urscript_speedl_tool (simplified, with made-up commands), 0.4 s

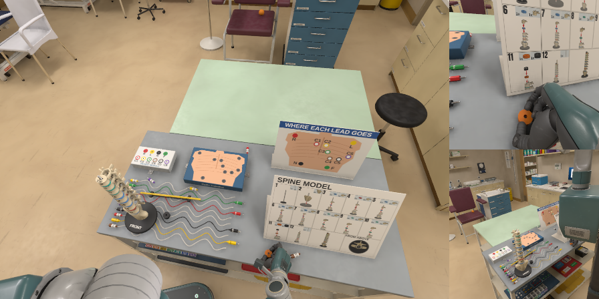R 126 972 181, -34 87 36, 72 0 70, 12, tips 18 27 106, 18 64 107, 6 44 71, -10 40 63, -21 39 57. Base. Camera 969, -4 82 58, 100 5 0

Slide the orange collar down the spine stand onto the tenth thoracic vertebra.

speedl(in_tool([0.030, 0.003, -0.041, 0.02, 0.00, -0.03]), a=5)
rq_move(255)
set_thumb([0.000, -0.004, 0.001])
set_index([-0.001, 0.002, 0.001])
set_middle([0.000, 0.000, -0.010])
set_ring([0.000, 0.000, -0.007])
set_little([-0.001, 0.001, -0.007])
set_base([0.000, 0.000, 0.000])
